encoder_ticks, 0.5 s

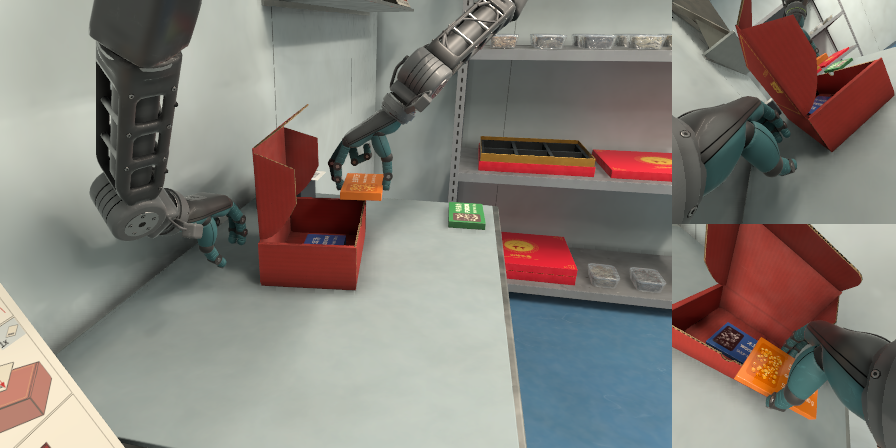R joints -41 28 -44 108 -55 -43 75, 123 -109 978, 0 0 -100, 99 12 0, 70, tips 15 4 125, 24 89 125, 7 89 125, -10 43 56. L joints 29 30 -91 52 -26 50 40, 299 111 917, -7 -43 -90, 14 89 -43, 36, tips 15 -22 124, 24 -72 125, 6 -72 125, -10 -40 66. Torso joints 731. Base. Camera -63 823 1254, 23 -91 -35, -97 -25 0
1577,2368,1552,3281,1426,1555,2904,70,15,4,125,24,89,125,7,89,125,-10,43,56,2376,2394,1017,2641,1755,2620,2503,36,15,-22,124,24,-72,125,6,-72,125,-10,-40,66,731,0,0,2048

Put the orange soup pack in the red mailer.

1672,2229,1503,3190,1445,1512,2825,55,15,19,124,23,81,125,6,81,124,-10,43,56,2375,2390,1017,2634,1755,2623,2501,36,15,-22,125,24,-72,125,6,-72,125,-10,-40,65,733,0,0,2048
